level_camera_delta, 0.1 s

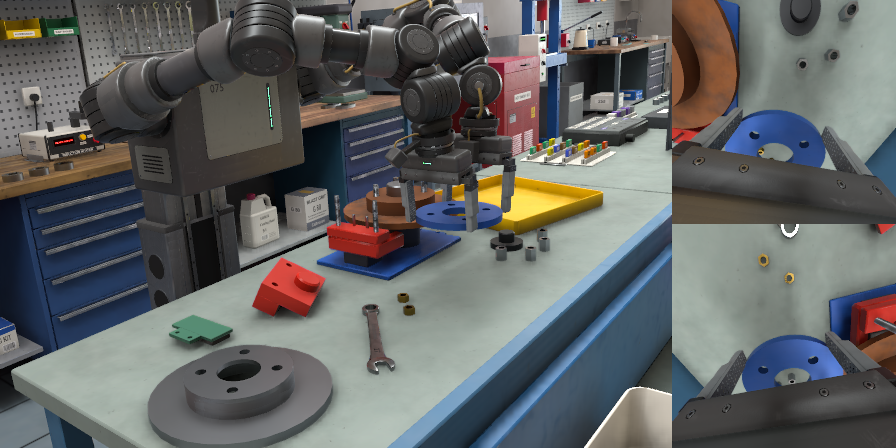R 155 329 1093, 6 99 8, -76 -1 65, 110. L 233 327 1183, -7 99 -7, 76 1 -65, 110. Base. Camera 459, -2 29 96, 100 7 0

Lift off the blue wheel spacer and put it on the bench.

R508544491501500498499 L502544482498500501499
